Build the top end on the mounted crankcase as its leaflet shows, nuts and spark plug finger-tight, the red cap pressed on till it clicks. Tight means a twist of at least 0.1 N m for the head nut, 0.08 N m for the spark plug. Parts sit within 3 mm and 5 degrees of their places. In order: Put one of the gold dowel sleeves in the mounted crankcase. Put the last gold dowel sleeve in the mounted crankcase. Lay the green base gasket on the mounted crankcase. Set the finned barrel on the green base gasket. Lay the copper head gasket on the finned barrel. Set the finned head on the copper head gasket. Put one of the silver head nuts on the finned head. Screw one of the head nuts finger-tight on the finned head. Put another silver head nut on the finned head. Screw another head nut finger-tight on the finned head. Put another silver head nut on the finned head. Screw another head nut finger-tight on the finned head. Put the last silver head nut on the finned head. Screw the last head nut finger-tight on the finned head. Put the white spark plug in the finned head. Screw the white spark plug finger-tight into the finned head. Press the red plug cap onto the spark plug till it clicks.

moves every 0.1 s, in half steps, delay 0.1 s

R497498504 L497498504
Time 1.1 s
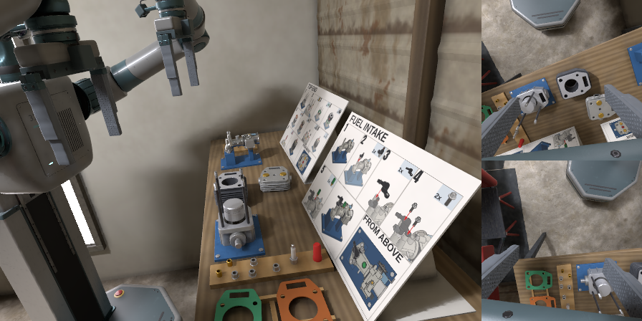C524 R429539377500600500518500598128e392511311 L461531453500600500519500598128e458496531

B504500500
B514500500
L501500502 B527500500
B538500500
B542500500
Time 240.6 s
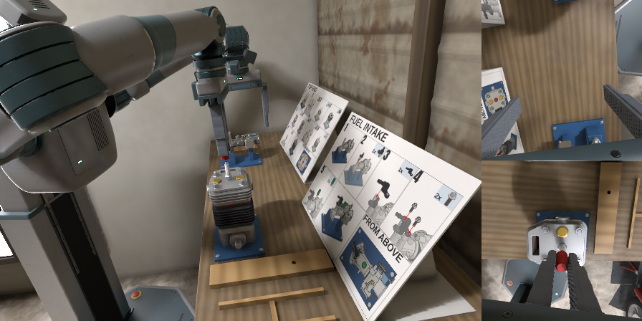C524 R484563412500600500493500400018e444505337 L497571481500600500400500494126e471500562

R501510497
R501516497
R499522498
R497528499
R497534499
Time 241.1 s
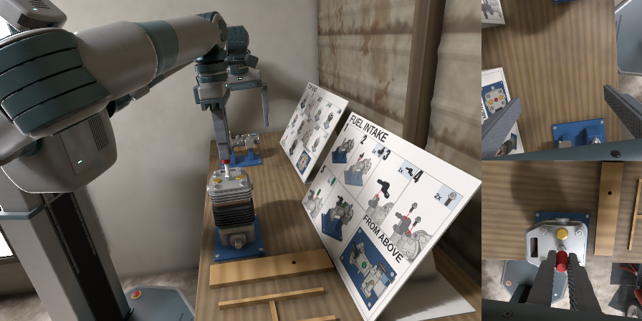C524 R484566412500600500494500400018e444506337 L497571481500600500400500494126e471500562

R497534499
R497530499
R497522499
R497516499
R497510499
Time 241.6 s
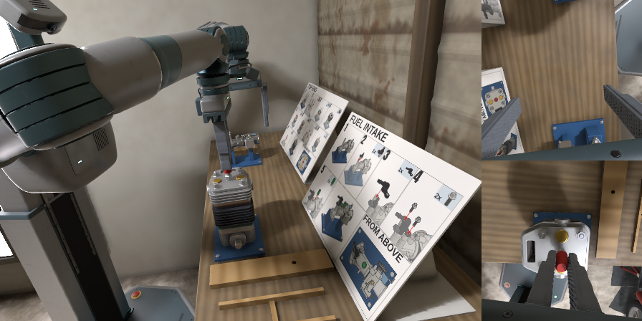C524 R484572412500600500494500400018e445510336 L497571481500600500400500494126e471500562

hold
R497510499
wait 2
R497500499
R497494499
R497492499
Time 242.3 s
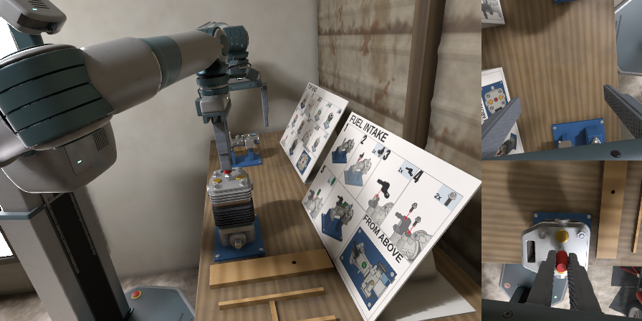C524 R484572412500600500494500400018e445510336 L496571481500600500400500494126e471500562

hold
hold
R497492499500500500540
R497488499500500500540
R497472499500500500540
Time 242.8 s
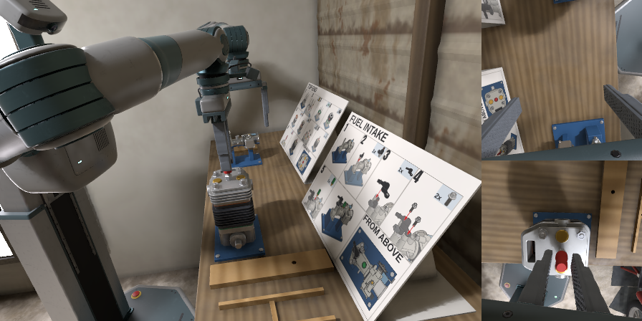C524 R484572412500600500494500400045e445510336 L497571481500600500400500494126e471500562

R496458497500500500513
R494432492
R486416482
R468426460
R449448432
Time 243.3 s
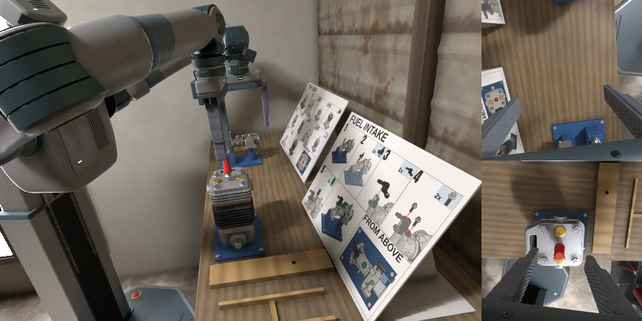C524 R483561410500600500494500400071e443505336 L497571481500600500400500494126e471500562

R431474405e427496419
R421490386e410506404
R419496382
R424500391
R440498414
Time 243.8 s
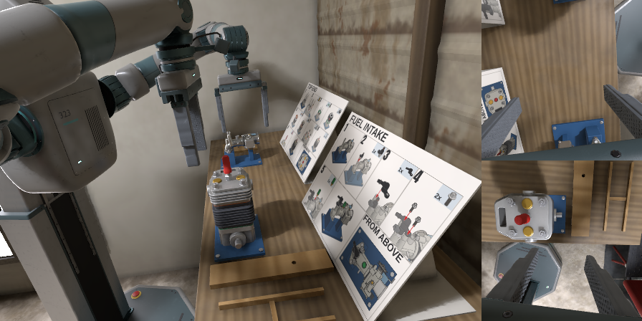C524 R470556390501600500494501400071e428503320 L496571481500600500400500494126e471500562

R456498441
R475498468
hold
hold
hold
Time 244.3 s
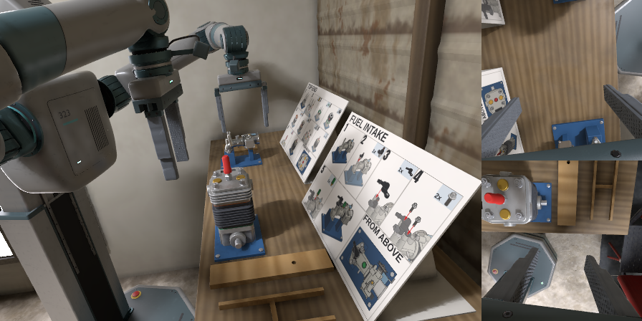C524 R463556380500600500494500400071e417506310 L496571481500600500400500494126e471500562

hold
hold
hold
hold
hold
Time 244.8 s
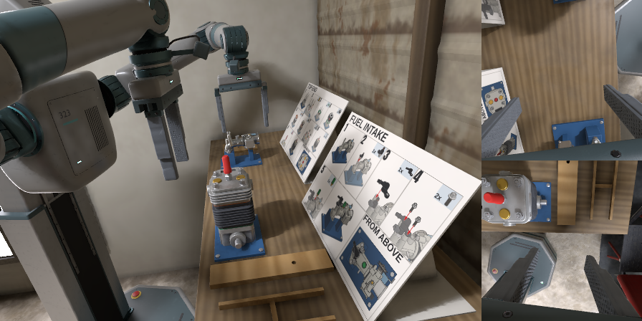C524 R463556380500600500494500400071e417506310 L496571481500600500400500494126e471500562

hold
hold
hold
hold
hold
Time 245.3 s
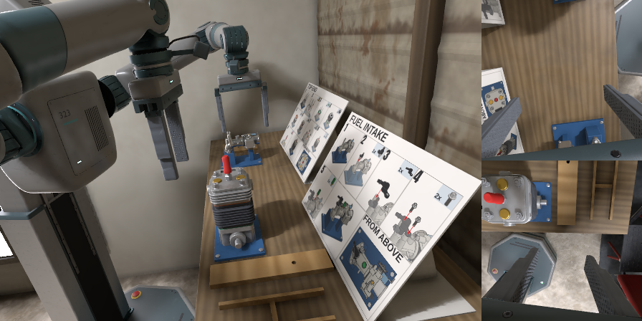C524 R463556380500600500494500400071e418506310 L496571481500600500400500494126e471500562

done
